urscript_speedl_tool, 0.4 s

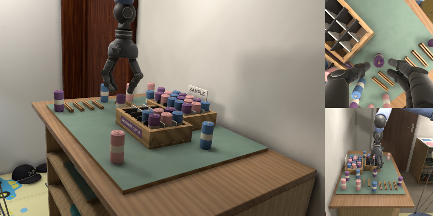R -134 221 996, 0 100 0, -96 0 27, 45, tips 0 -34 176, 15 33 178, -15 33 178. Base. Camera 339, 2 28 96, 100 -8 0

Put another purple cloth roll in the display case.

speedl(in_tool([0.004, -0.005, 0.036, 0.00, 0.00, -0.03]), a=5)
rq_move(196)
set_thumb([0.000, 0.012, -0.002])
set_index([0.000, -0.016, -0.002])
set_middle([0.000, -0.009, 0.000])
set_base([0.000, 0.000, 0.000])
